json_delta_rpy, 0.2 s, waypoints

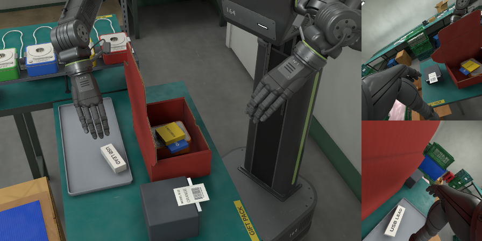R 606 -32 153, -7 2 -100, 37 93 -1, 81, tips 13 -29 91, 18 107 92, 3 108 94, -11 108 91, -25 103 73. L 398 301 283, -3 -18 -98, -98 17 0, 81, tips 13 10 103, 18 -89 104, 3 -90 105, -11 -90 102, -24 -88 86. Base. Camera 1009 725 852, -50 -57 -65, -75 66 -1

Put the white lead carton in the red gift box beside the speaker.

{"right": {"position": {"x": -12.4, "y": 8.0, "z": -71.8}, "rotation": {"roll": 0.6, "pitch": -1.4, "yaw": 9.0}, "middle": {"middle_x": 0.0, "middle_y": 0.5, "middle_z": 0.3}, "ring": {"ring_x": 0.1, "ring_y": 0.0, "ring_z": 0.1}, "little": {"little_x": 0.1, "little_y": 0.7, "little_z": -0.9}}, "left": {"position": {"x": 0.1, "y": -0.2, "z": -0.3}, "rotation": {"roll": 0.4, "pitch": -0.2, "yaw": 0.3}}, "base": {"forward": 0.5, "left": -1.0, "turn_left": 0.0}}
